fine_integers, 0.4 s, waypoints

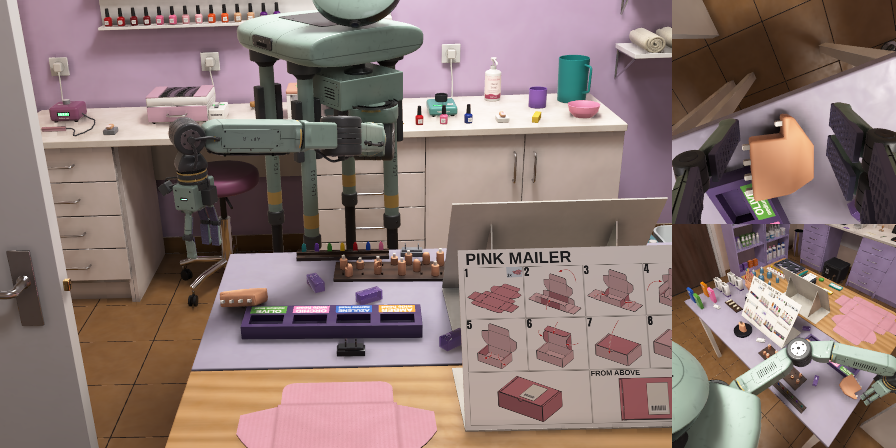R 445 -600 141, 2 1 -100, -59 81 0, 67. Base. Camera 1973 -1147 830, -80 47 -38, 52 86 -4
44527,-59953,14068,-9702,29645,128,6737,0,0,0

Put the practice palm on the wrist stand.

47878,-59236,12940,-16444,26008,222,10368,7,24,1
